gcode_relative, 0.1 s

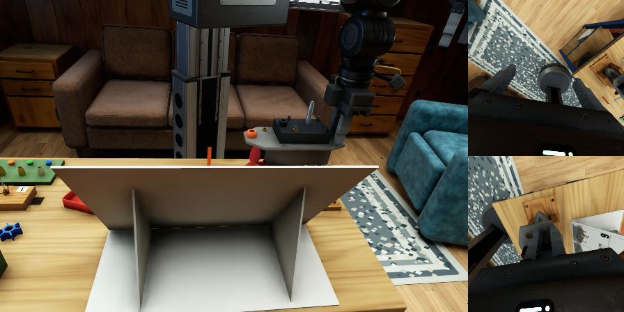R 585 -96 182, 0 1 -100, 86 -50 0, 17. L 608 281 368, 0 0 -100, 0 -100 0, 110. Base. Camera 899 -651 484, -64 55 -54, 60 79 8

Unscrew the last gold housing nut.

T1 G91 G1 X-0.5 Y-0.5 Z14.8 A0.0 B0.0 C-1.5 S17.3
